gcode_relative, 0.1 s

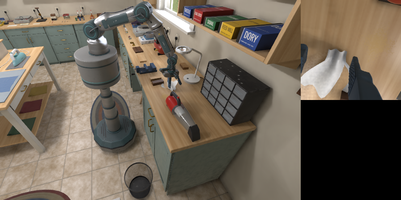R 562 -318 943, 1 0 -100, -100 1 -1, 83. Camera 107 -1287 1708, 21 72 -66, 96 -28 0

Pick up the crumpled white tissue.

G91 G1 X0.6 Y1.0 Z-8.4
